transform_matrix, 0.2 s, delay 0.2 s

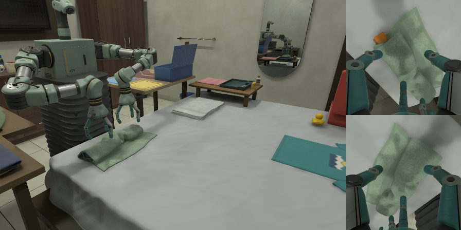R 476 -177 121, 10 1 -99, -99 -3 -10, 100, tips 0 -58 147, 50 29 147, -51 29 146. L 457 37 120, 11 1 -99, 99 3 11, 101, tips 0 59 146, 50 -29 146, -51 -29 146. Base. Camera 1279 -788 597, -50 78 -37, 84 54 0
right matrix: 0.027 -0.994 0.104 0.476 -1.000 -0.027 0.005 -0.177 -0.002 -0.104 -0.995 0.121; gripper: 0.100; thumb: 0.000 -0.058 0.147; index: 0.050 0.029 0.147; middle: -0.051 0.029 0.146
left matrix: -0.029 0.994 0.106 0.457 1.000 0.028 0.005 0.037 0.002 0.106 -0.994 0.120; gripper: 0.101; thumb: 0.000 0.059 0.146; index: 0.050 -0.029 0.146; middle: -0.051 -0.029 0.146
base: 0.000 0.000 0.000

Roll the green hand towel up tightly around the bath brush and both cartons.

right matrix: 0.028 -0.994 0.104 0.476 -1.000 -0.027 0.005 -0.176 -0.002 -0.104 -0.995 0.120; gripper: 0.101; index: 0.051 0.028 0.147; middle: -0.050 0.029 0.146
left matrix: -0.029 0.999 0.038 0.461 1.000 0.029 0.004 0.147 0.003 0.038 -0.999 0.110; gripper: 0.142; thumb: 0.000 0.082 0.147; index: 0.071 -0.041 0.146; middle: -0.071 -0.041 0.146
